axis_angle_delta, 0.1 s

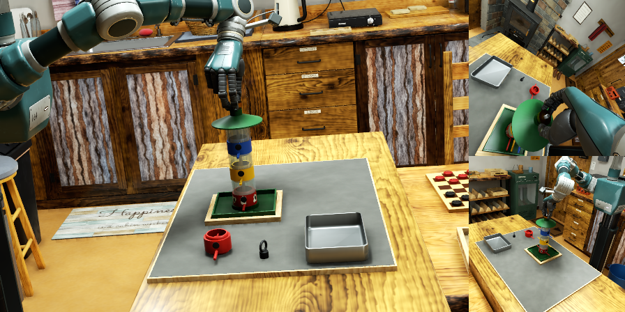R 580 -17 271, -1 0 -100, -20 -98 0, 23, tips 15 29 124, 24 68 125, 6 66 125, -9 40 60, -21 40 55. Base. Camera 790 -1610 644, -13 95 -30, 99 11 -10

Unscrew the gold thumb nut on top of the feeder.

position: 0.0 -0.1 0.1; rotation: 0.01 -0.02 1.00 17.0; gripper: 0.8; thumb: 0.2 1.5 -0.4; index: -0.1 -0.8 -0.2; middle: 0.0 -0.6 -0.2; ring: 0.0 0.0 -0.2; little: 0.0 0.0 -0.2
base: 0.0 0.0 0.0
